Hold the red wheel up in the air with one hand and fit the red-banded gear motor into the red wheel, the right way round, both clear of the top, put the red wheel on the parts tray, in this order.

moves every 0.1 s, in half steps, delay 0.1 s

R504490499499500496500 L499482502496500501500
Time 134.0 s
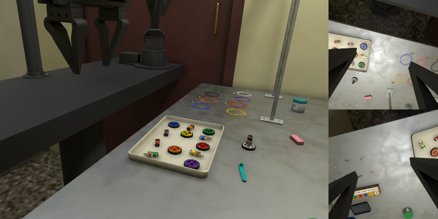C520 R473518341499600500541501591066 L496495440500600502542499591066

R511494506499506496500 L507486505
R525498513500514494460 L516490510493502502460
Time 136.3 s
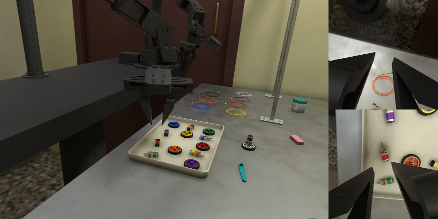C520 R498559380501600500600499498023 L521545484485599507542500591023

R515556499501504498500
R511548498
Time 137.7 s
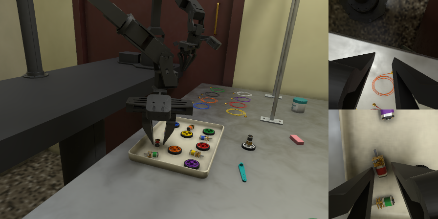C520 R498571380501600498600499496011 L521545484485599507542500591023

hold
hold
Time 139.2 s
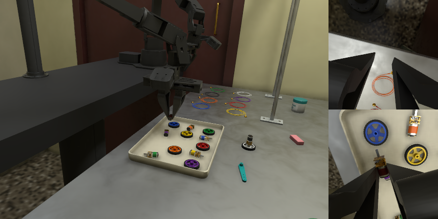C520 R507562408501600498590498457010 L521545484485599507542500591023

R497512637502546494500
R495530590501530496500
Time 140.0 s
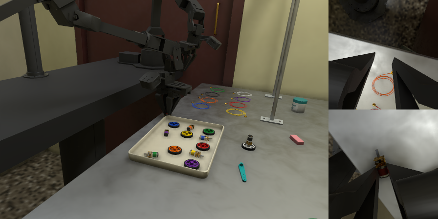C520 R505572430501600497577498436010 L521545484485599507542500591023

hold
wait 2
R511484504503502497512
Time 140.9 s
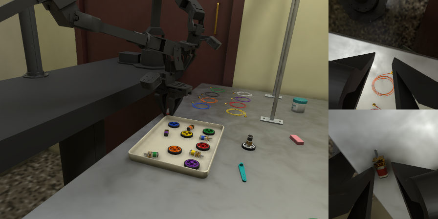C520 R505572430501600497577498436022 L521545484485599507542500591023

R516418510508500490500 L502486490494496498500
R518386509 L502492471494486498500
R521364501510494491521 L502500443495468496500
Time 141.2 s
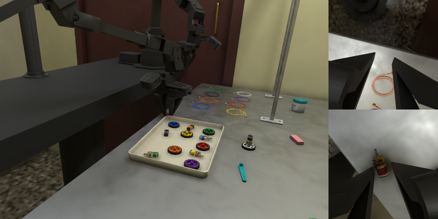C520 R505571430501600498577498436022 L521545484484599507541501591023

R536376466508476495500 L497512399496442494500
R558400429508456496500 L488522364496420492500
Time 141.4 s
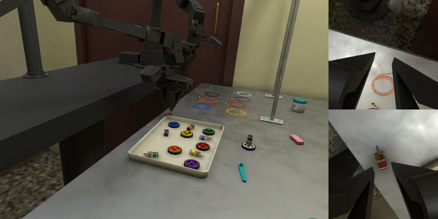C520 R505564430501600498578498438042 L521546480485599505531500595023

R582422387508438495500 L477526341494404493500
R595436356508428495500 L470528331493398495500
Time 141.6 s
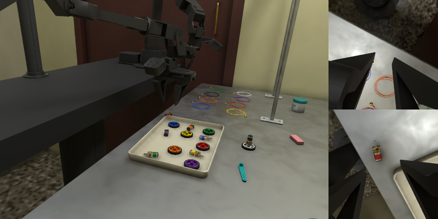C520 R510559422500600499590500456043 L520549466486599501498499600023

R594442341511422493500 L460530330491396501500
R585446337512420491500 L450530335490398503500
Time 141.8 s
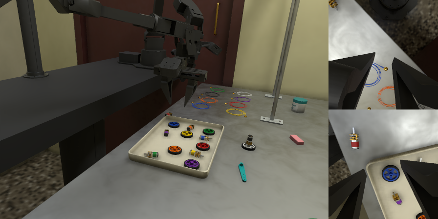C520 R518558409499600501598501479043 L517552454488599496467500594023

R568448342512420490500 L443530352489408507500
R557448350510422489500 L443526375489422507500
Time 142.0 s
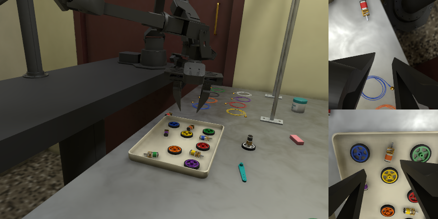C520 R523558395498600504600502504043 L512556442488599491440500580023

R541450381509438488500 L458514410492448505500
R529452415506458489500 L478502445492470504500
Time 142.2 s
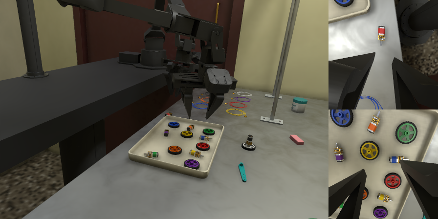C520 R526557383498600505597501525043 L508559434488599488426499567023

R520452458506478489500
hold
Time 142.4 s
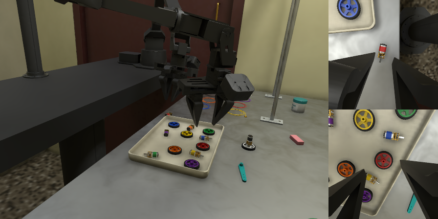C520 R527557378497600506595501531043 L506560433488598487424499564023

R511454504
hold
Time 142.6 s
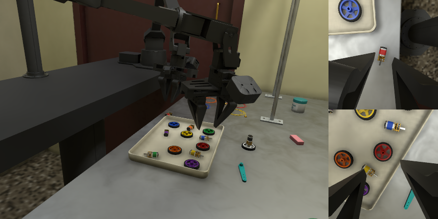C520 R527557377497600506594500534043 L506560432488598487423499564023

L503488486
L503502491496498499500
L503520497501498498500
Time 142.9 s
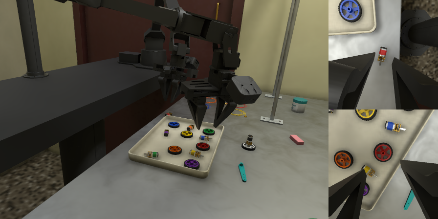C520 R527557377497600506594500534043 L506560432488598486423500564023

L503542499503496499500
L501556498503496499500
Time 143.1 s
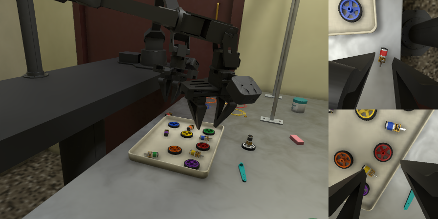C520 R527557377497600506594500534043 L507562432488599487423499563023

L501546492
L498526487496498499500
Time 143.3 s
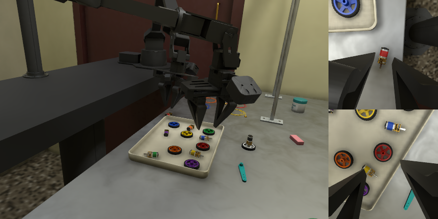C520 R527557377497600506594500534043 L507569432489599489422498562023

hold
hold
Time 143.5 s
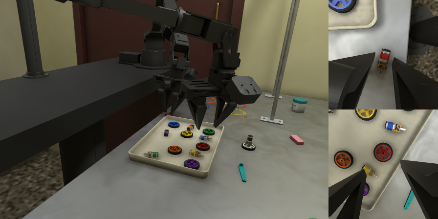C520 R527557377497600506594500534043 L507571432489599489421498562023

hold
hold
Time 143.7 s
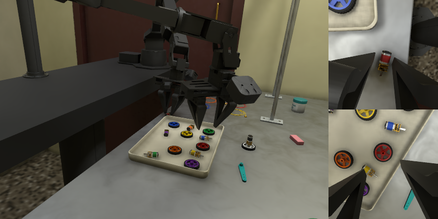C520 R527557377497600506594500534043 L507571432489599488421499562023

R511470506501488492500 L500492489
R508482507499472496500 L497494490498500499500
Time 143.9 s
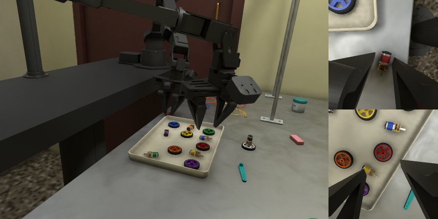C520 R527557377497600506594500535043 L507571432489599488421499562023

R509490510499442497500 L496496492
R510496512499418497500 L496498492500500500500
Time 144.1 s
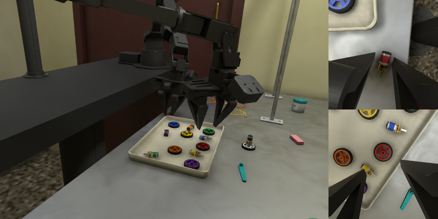C520 R528557377496600505585500553043 L506572432489599489421498562023

R508500514498402499500 L496496492
R508496514498402499500 L497494490497500501477
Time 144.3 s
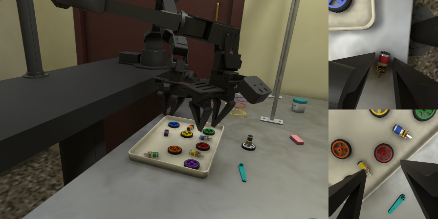C520 R528559378494600504566501575043 L506572433489599490421497562023

R507492511498426499500
R507490509501452498500 L498486487
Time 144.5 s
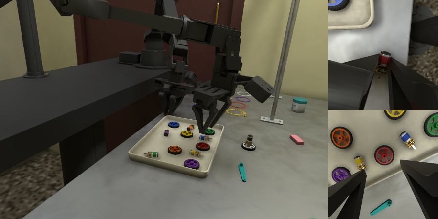C520 R528560378492600502548502588043 L506572433488599490421497562011

L500474483494500500500
L501458479490500498500
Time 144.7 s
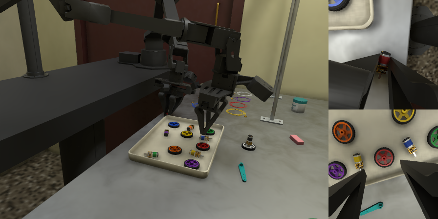C520 R528560379492600502543502590043 L506572433488599490421497562011

L502442477
L501422479490502498500
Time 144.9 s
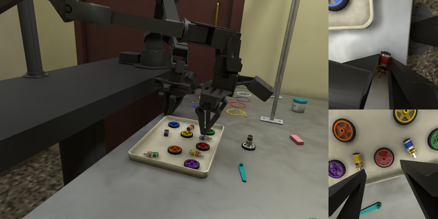C520 R528560379492600502543502590043 L506571433488599490421497562011

L499402485493502508500
L494396493494502521500
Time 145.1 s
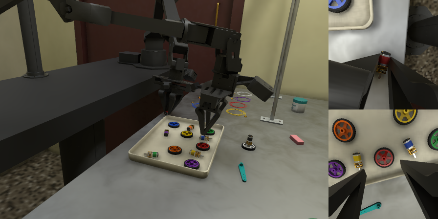C520 R528560379492600502543502590043 L505568433487599490422496562011

L480416508499504551500
L469438516498508580500
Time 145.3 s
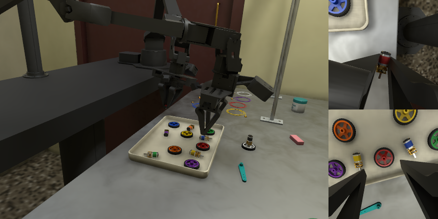C520 R528560379492600502543502590043 L503562435472596493425482564011

L466430507485510601500
L472416490469508608500
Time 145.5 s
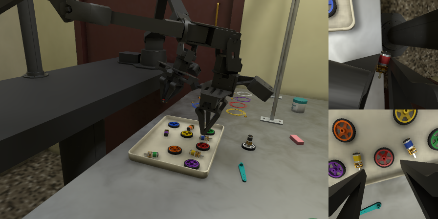C520 R528560379492600502543502590043 L500558437445583493436464568011

L491388471448504607500
L511366457432498599500
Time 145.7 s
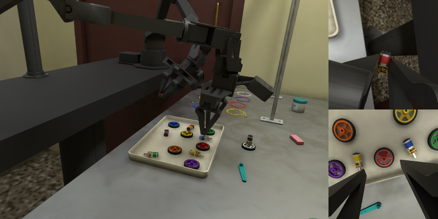C520 R528560379492600502543502590043 L499551435423562484449457574011

L542354456418492589500
L568348459409484580500
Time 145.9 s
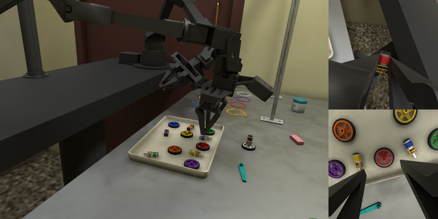C520 R528560379492600502543502590043 L500543433413543474456460581011

L592348470403478567500
L606354479405472557500
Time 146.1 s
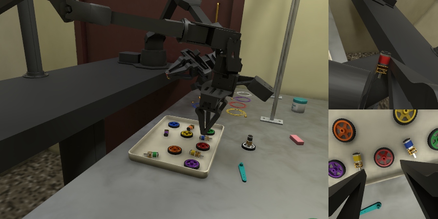C520 R528560379492600502543502590043 L507532430409516462459474587011

L595378490421474541500
L573410497443480528500
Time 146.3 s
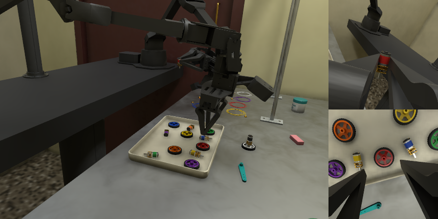C520 R528560379492600502543502590043 L515523429412493453454489588011

L543442499465488515500
hold
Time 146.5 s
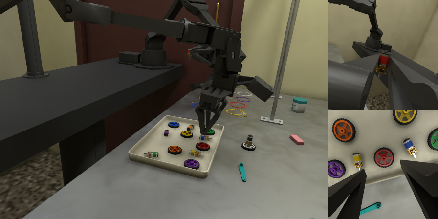C520 R528560379492600502543502590043 L520518430415482450450496587011

hold
hold
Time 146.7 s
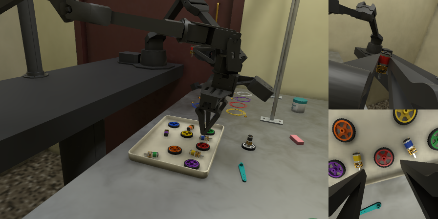C520 R528560379492600502543502590043 L520517429415481450450497587011

R508488501503488497500
R508492501506474496500
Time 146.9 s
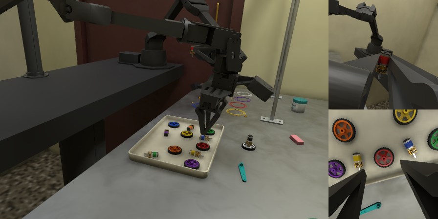C520 R528560379492600502541502591043 L520517429415481450450497586011

R506496500510446495500
R506496500515422495500
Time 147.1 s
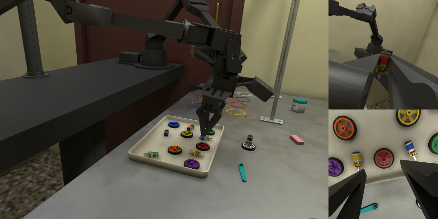C520 R528561379492600503529500596043 L520517429415481450450497586011

R504498499517404494500
R505498498518396492500
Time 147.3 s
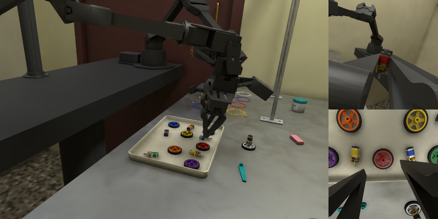C520 R528562379491599505493494600043 L520517429415481450450497586011

R505498498520394492500
R504496499521392490500
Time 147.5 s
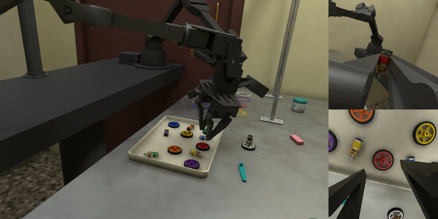C520 R527563379491599508461489592043 L520517429415481450450497586011

R504498499521392489500
R504498499520392486500
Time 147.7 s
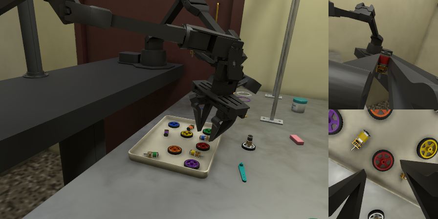C520 R527563379490599510440486579043 L520517429415481450450497586011

R506498502521394484500
R506496502521394484500
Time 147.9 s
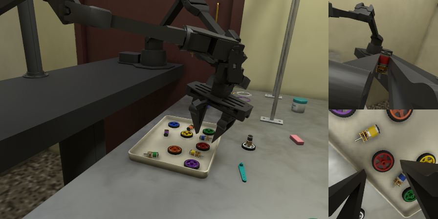C520 R527565379490599513413485547043 L520517429415481450450497586011

R506496502521394482500
R504500499521394482500
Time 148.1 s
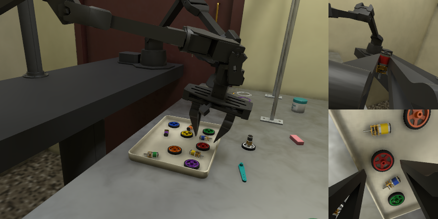C520 R527565379489598515404486524043 L520517429415481450450497586011

R506500500522396480500
R506500500520402480500
